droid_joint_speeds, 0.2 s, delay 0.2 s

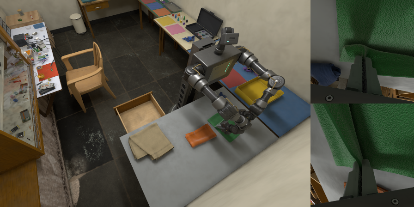R joints 87 -2 -134 69 -64 48 -118, 425 -112 793, -63 -6 -78, 77 7 -63, 3. L joints 90 3 -130 84 -52 41 -3, 396 76 810, -59 -5 -80, 9 -100 0, 3. Torso joints 732. Base. Camera 659 -918 2038, -49 28 -83, 49 87 1

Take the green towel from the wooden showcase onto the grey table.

[0.00, 0.01, 0.01, 0.02, 0.01, -0.02, 0.02, 0.84, 0.00, 0.00, 0.00, 0.01, 0.01, -0.01, 0.00, 0.67, 0.000, 0.000, 0.000, 0.00]
